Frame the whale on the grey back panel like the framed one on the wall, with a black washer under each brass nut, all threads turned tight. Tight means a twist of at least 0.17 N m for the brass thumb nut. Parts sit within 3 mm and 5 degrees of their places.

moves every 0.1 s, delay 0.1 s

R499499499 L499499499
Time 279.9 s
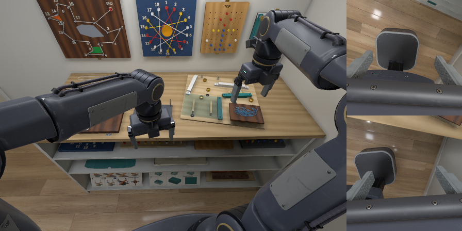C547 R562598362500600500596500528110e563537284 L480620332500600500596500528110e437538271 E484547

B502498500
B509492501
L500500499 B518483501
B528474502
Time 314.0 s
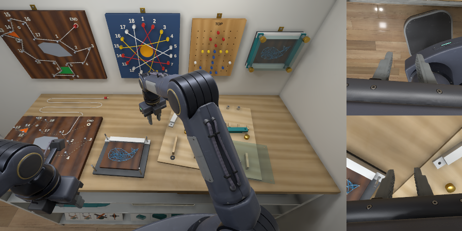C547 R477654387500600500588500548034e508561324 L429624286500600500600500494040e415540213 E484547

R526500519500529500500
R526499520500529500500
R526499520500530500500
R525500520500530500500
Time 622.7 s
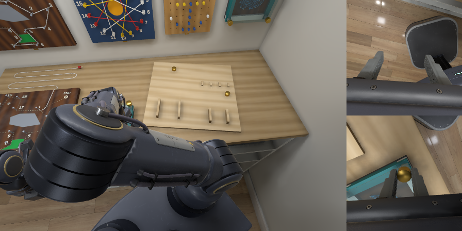C558 R448658327500600500464500407024e469550270 L406646275500600500596500526072e413534217 E464558

hold
hold
R501500499500506500500
R501500499500511500500
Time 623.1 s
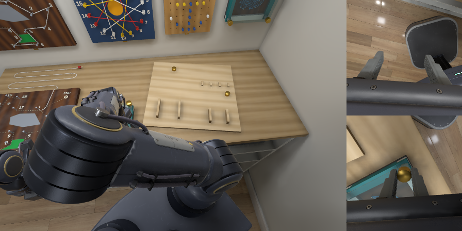C558 R448658327500600500462500407024e469550270 L406646275500600500596500526072e413534217 E464558

R501500499500511500500
R501500499500509500500
hold
hold
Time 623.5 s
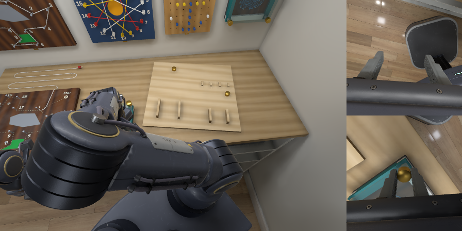C558 R448658327500600500449500414025e468551268 L406646275500600500596500526072e413534217 E464558

hold
R501500499500506500500
R501500499500512500500
R501500499500512500500
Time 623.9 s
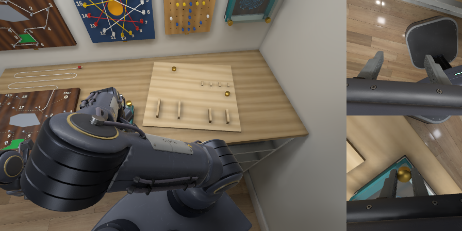C558 R448658327500600500445500417024e468552267 L406646275500600500596500526072e413534217 E464558

R501500499500509500500
hold
R501500500
hold
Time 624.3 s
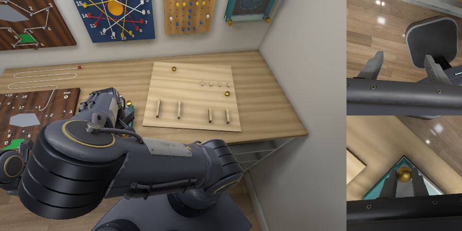C558 R448658327500600500437500423024e467553267 L406646275500600500596500526072e413534217 E464558

hold
R501500500500507500500
R501500500500512500500
R501500500500512500500
R501500500500509500500
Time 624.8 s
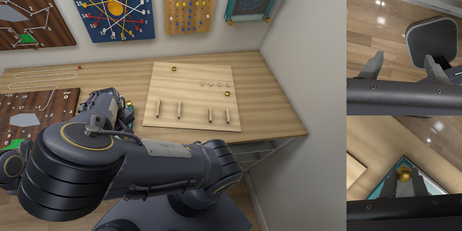C558 R448658327500600500429500430025e466554266 L406646275500600500596500526072e413534218 E464558

hold
R501500499500502500500
hold
hold
R501500499500498500510
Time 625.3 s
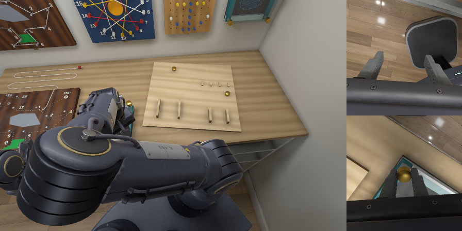C558 R448658327500600500425500434024e466554265 L406646275500600500596500526072e413534217 E464558

R501500499500493500505
R501500499500474500500
R502500500500454500500e510486516
R502499501500444501500
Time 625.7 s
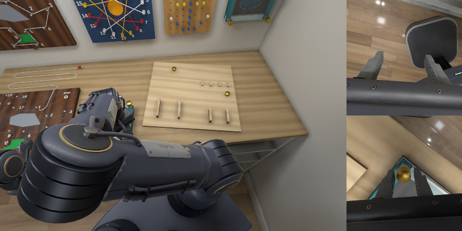C558 R448658326500600500443500418029e468551269 L406646275500600500596500526072e413534218 E464558

R501499500500446501500
R501499500500464500500
R501499500500486500500
hold
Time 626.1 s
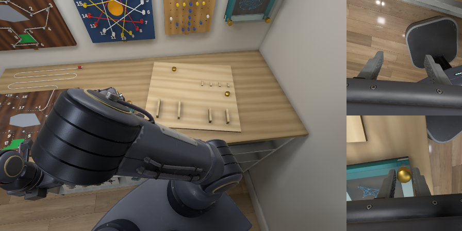C558 R448659327500600500502500400029e472547275 L406646275500600500596500526072e413534218 E464558

hold
R501500499500502500471
R501500499500504500500
R501500500500505500500
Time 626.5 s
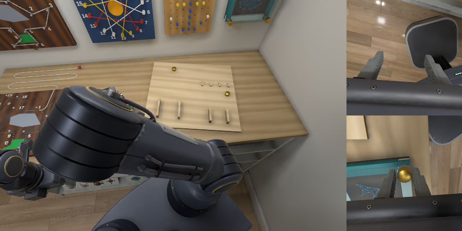C558 R448659327500600500501500400029e472547274 L406646275500600500596500526072e413534218 E464558

R501499500500507500500
R501499500500518500500
R501499500500530500500
R501499500500538500500
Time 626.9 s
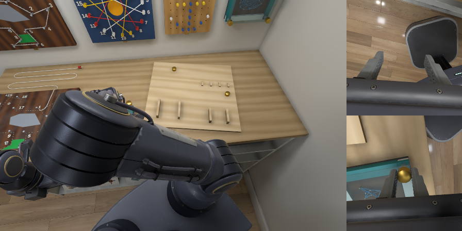C558 R448659327500600500482500402024e470549272 L406646275500600500596500526072e413534218 E464558

R501499500500537500500
R501500500500529500500
R501500500500520500500
R502500500500511500500e495506494
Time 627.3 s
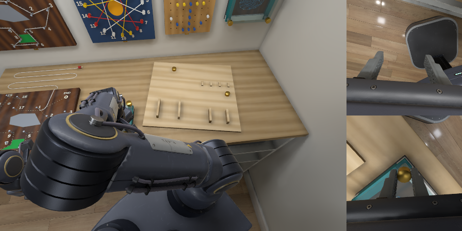C558 R448659327500600500441500420024e467552268 L406646275500600500596500526072e413534218 E464558

R501500500500506500500
R501500500500503500500
R501500500500503500500
hold
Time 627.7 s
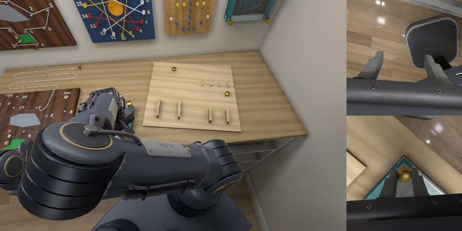C558 R447659327500600500434500425024e466554266 L406646275500600500596500526072e413534218 E464558

R502500499500503500500
hold
hold
R501500499500500500510
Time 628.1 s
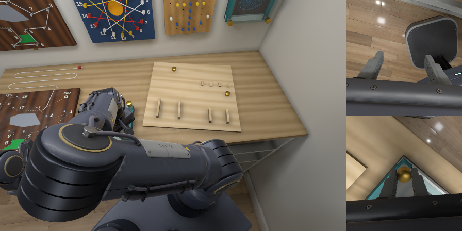C558 R448659327500600500432500426024e466554266 L406646275500600500596500526072e413534218 E464558

hold
hold
hold
R501498500
R502493500
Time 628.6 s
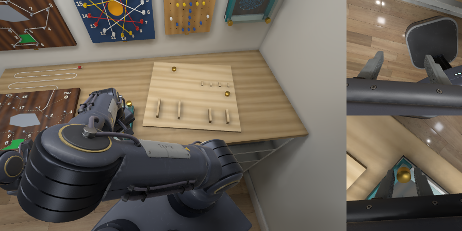C558 R448659326500600500432500426034e466554266 L406646275500600500596500526072e413534218 E464558

R502487502500499500500
R507484513500492500500
R513484526500483501500
R520490540500474501500
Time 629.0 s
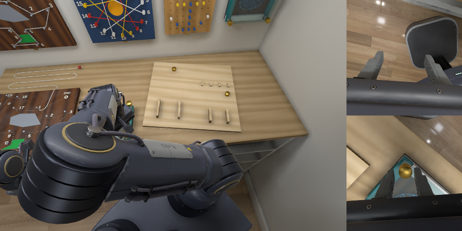C558 R449654330500600500438500422034e469550270 L406646275500600500596500526072e413534218 E464558

R524496549500468500500
R526499553500465500500
R526499553500464500500
R526499552501464500500
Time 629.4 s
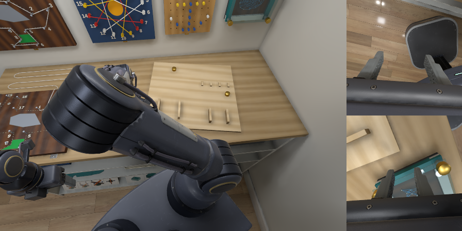C558 R458652349500600499478499402034e474546292 L406646275500600500596500526072e413534217 E464558

R526499553501464500500
R526499553501465500500
R527500554500464500500
R526500552500465501500
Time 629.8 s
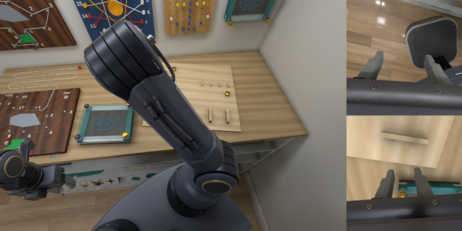C558 R469652371501600500529500404034e481547313 L406646275500600500596500526072e413534217 E464558

R525499552500465501500e518512543
R525499552501465500500
R525500552501465500500
R525499551501465500500
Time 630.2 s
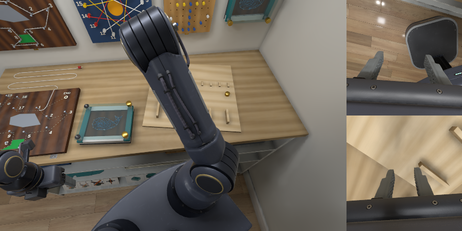C558 R479652393500600500571500430034e489552330 L406646275500600500596500526072e413534217 E464558

R526499552500464500500
R526499553500464500500
R525500552501465501500
R525502551501465501500
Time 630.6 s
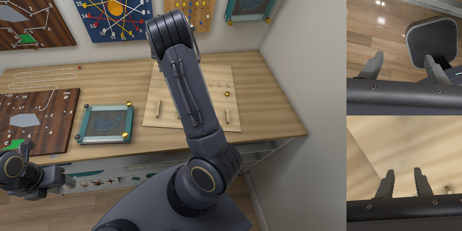C558 R490652415501600499596499473034e498564346 L406646274500600500596500526072e413534217 E464558

R524506549501467500500
R518520536501475500500
R509531521501486500500
R503530508501494500500
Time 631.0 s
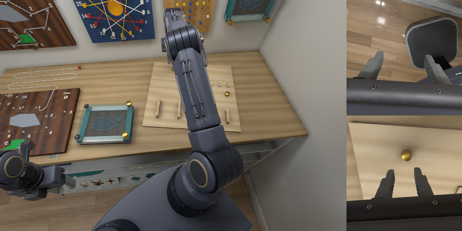C558 R498658432500600499599500514034e505581358 L406646274500600500596500526072e412534217 E464558

R500519502501498500500
R500508499
hold
R500499499
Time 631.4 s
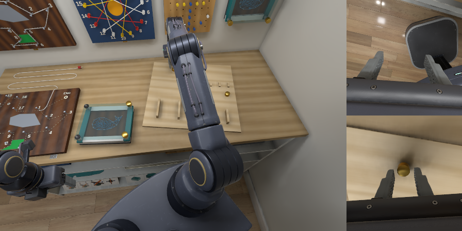C558 R499666434500600500599500517034e505583359 L406646274500600500596500526072e413534217 E464558

hold
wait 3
R499498498
hold
hold
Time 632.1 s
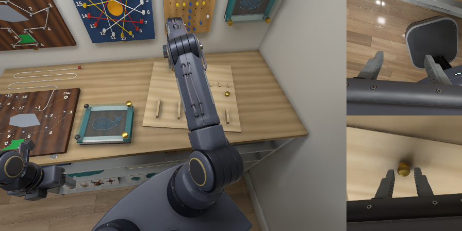C558 R498665434500600500599500517034e505583359 L406646274500600500596500526072e412534217 E464558

hold
R500501499
R500503499
R500505499
R500505499
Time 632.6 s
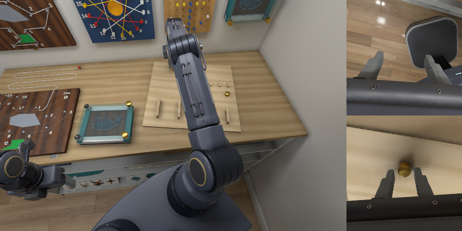C558 R498667434500600500599500517034e505584359 L406646274500600500596500526072e412534217 E464558

R500505499
R500505499
R501505499
R501504499
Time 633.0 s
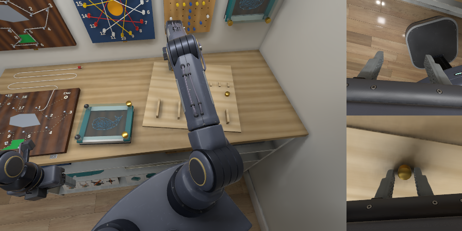C558 R498669434500600500599500517034e505585359 L406646274500600500596500526072e412534217 E464558

R500503499
R500502499
hold
hold
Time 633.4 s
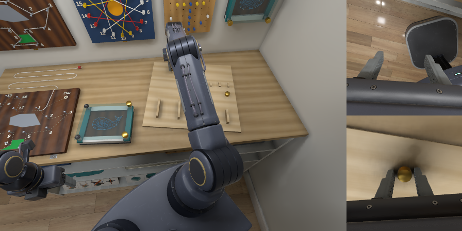C558 R498670434500600500599500517034e505586360 L406646274500600500596500526072e412534217 E464558

hold
R500499499500500500482
hold
hold
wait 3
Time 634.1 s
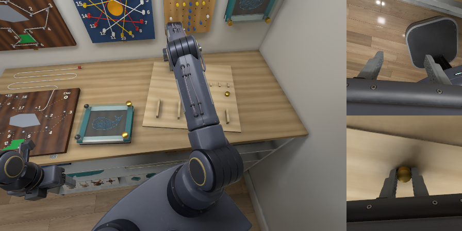C558 R498671434500600500599500517024e505586360 L406646274500600500596500526072e412534217 E464558

R500498499
R500492499
R500483499
R500470499
R499461497500498500500
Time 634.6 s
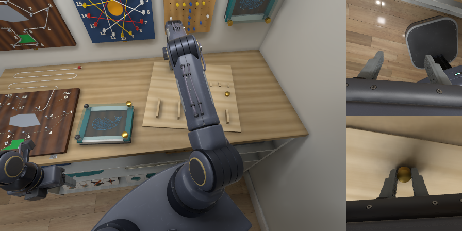C558 R498666434500600500599500517024e505583359 L406646274500600500596500526072e412534217 E464558

R491459492500490500500e495479489
R480467484500480500500
R466481475500468500500
R458493469500459500500
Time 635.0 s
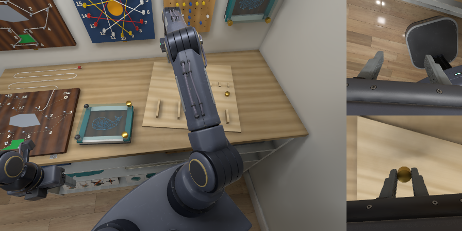C558 R493652430500600500594500535024e502573353 L406646274500600500596500526072e412534217 E464558

R452498464500454500500
R453499465500454500500
R454499466500454500500
R452499465500453500500
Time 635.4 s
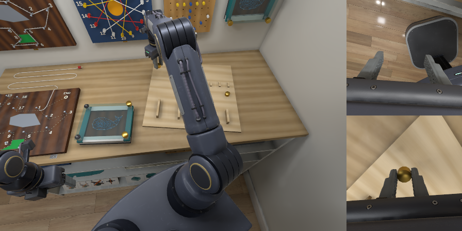C558 R473651416500600500553500585024e496564346 L406646274500600500596500526072e413534217 E464558

R452499465500453500500
R453499465500454500500
R453499465500453500500e484497488
R454499465500454500500
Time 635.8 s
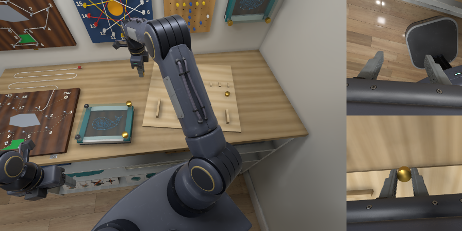C558 R454651402500600500489500599024e491561340 L406646274500600500596500526072e413534217 E464558

R453499465500453501500
R454499466500454501500
R454499466500454500500
R453499465500453500500
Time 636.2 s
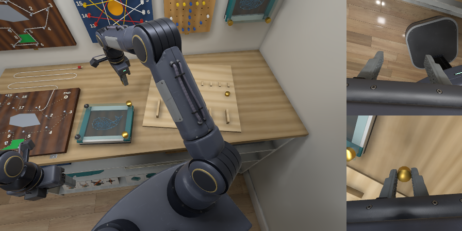C558 R434651388500600500430500571024e485562337 L406646274500600500596500526072e413534217 E464558

R453499466500454501500
R455499467500455501500
R454499466500454500500
R457499468500457500500
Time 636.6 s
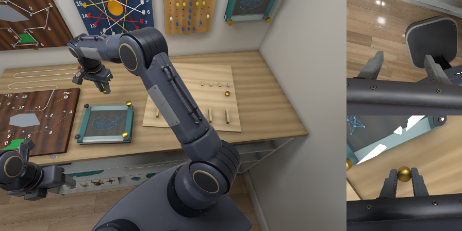C558 R415651374500600500401500513024e476567334 L406646275500600500596500526072e413534217 E464558

R461501471500461501500
R471502478500470501500
R481504485500480501500
R490505492500489500500
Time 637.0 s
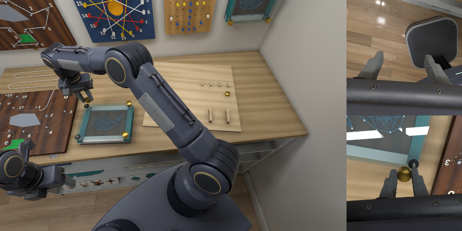C558 R400652364500600500407500463024e468574332 L406646275500600500596500526072e413534217 E464558

R497504497500495500500
hold
hold
hold
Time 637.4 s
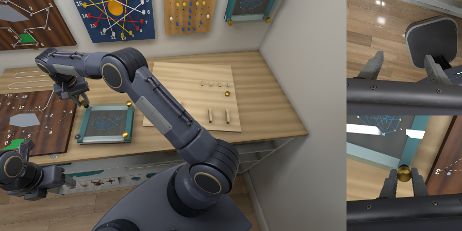C558 R398654363500600500410500457024e467575332 L406646275500600500596500526072e413534217 E464558

hold
hold
R502499500
hold
R502499500
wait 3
R501501500
R500504501
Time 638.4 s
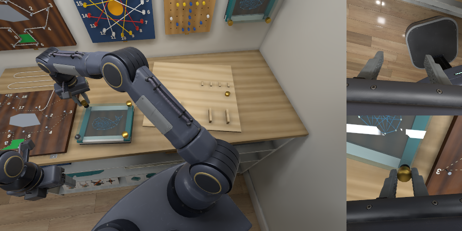C558 R398654363500600500410500457024e467575332 L406646275500600500596500526072e413534217 E464558

R500505502
R500505501
R501504500
R501506499
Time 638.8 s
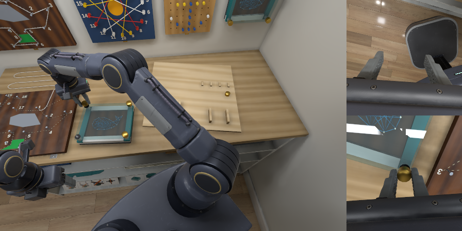C558 R398656364500600500410500457024e467576332 L406646275500600500596500526072e413534217 E464558

R501499500
hold
hold
hold
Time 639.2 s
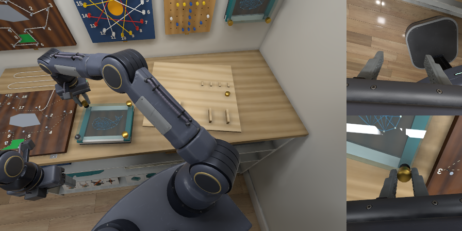C558 R398656364500600499410500457024e467577332 L406646275500600500596500526072e413534217 E464558

hold
hold
R501499499
R501500498501499500500
R501501497
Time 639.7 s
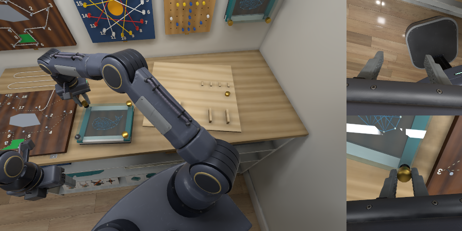C558 R398656363500600500410500456024e467576332 L406646275500600500596500526072e413534217 E464558

R501503498
R501505498
R501499499500500500500
hold
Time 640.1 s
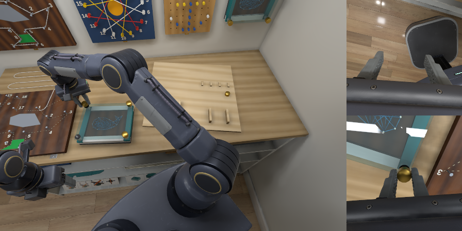C558 R398656363500600501410501456024e467576332 L406646274500600500596500526072e413534217 E464558

hold
hold
hold
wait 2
R501499501499500501500
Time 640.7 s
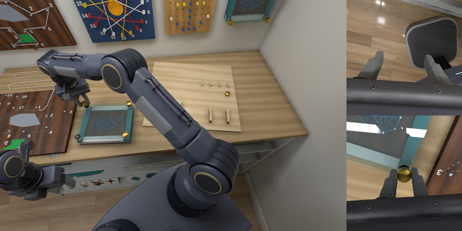C558 R398656363500600501410501456024e467576332 L406646275500600500596500526072e413534217 E464558

R501499502
R501502501499501500500
R501504500
R501506500
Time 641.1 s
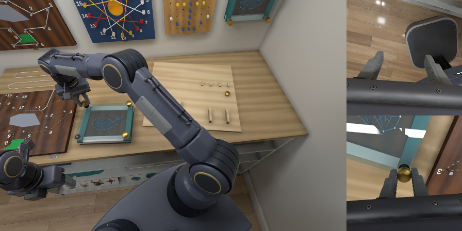C558 R397657364500600499410500457024e466577332 L406646275500600500596500526072e413534217 E464558

hold
hold
R501500500500522500500
R501500500500544500500
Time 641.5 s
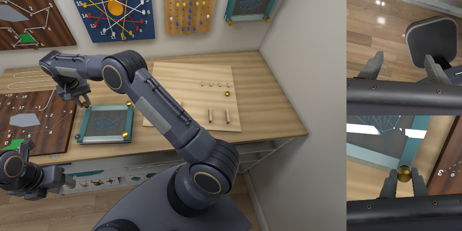C558 R397657364500600499406500467024e466577332 L406646275500600500596500526072e413534217 E464558

R501500500500555500500
R501500500500557500500
R501500500500556500500
R501500500500557500500
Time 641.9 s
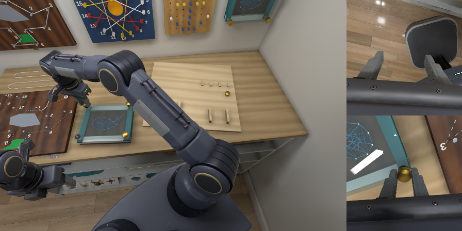C558 R397657364499600500410500544024e465576330 L406646275500600500596500526072e413534217 E464558

R501500500500557500500
R501500500500557500500
R501500500500557499500
R501500500500556499500
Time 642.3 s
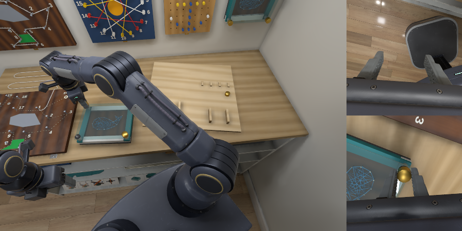C558 R397657364500600500469500595024e463575326 L406646275500600500596500526072e413534217 E464558

R501500500500557500500
R501499500500556500500
R501499500500557500500
R501499500500556500500e493502490
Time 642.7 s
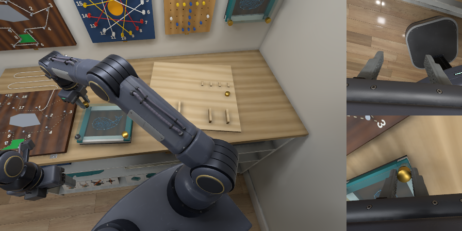C558 R398657364501600500547499588024e461575323 L406646275500600500596500526072e413534217 E464558

R501499500500556500500
R501499500500557500500
R501499500500556500500
R501499500500557500500
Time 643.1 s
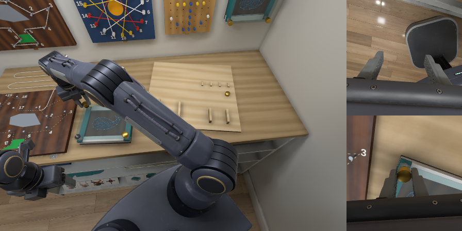C558 R398657364501600500596499527024e458576319 L406646275500600500596500526072e413534217 E464558

R501499500500557500500
R501499500500558500500
R502499500500557500500
R502499500500556500500
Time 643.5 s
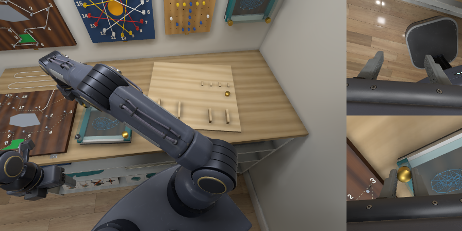C558 R398657364500600500586500449024e456577317 L406646275500600500596500526072e413534217 E464558

R502499500500557500500
R502499500500557499500
R501499500500557499500e494507492
R501499499500552500500
